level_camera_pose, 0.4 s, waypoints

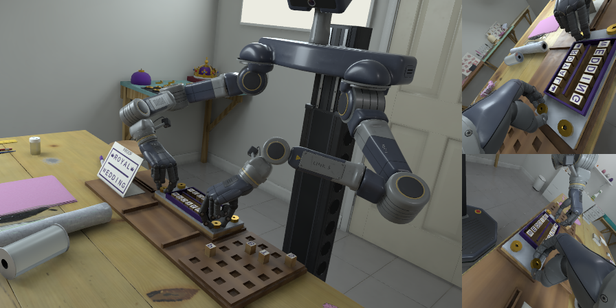R -150 479 1066, 4 100 -3, 78 -6 -62, 19, tips 13 30 124, 24 64 125, 6 64 125, -9 40 64, -21 39 58. L 15 479 882, -5 100 -2, 98 6 19, 19, tips 16 -31 124, 24 -65 126, 6 -64 125, -10 -40 63, -21 -39 57. Base. Camera 530, 3 32 95, 99 -10 0
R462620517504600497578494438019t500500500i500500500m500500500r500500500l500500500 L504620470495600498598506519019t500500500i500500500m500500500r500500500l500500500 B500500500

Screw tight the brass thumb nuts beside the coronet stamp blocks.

R463620517501600494524494403004t504511497i499496499m500495498r500500497l501501497 L504620470495600503589506455003t499492498i499506498m500506498r500500496l500499497
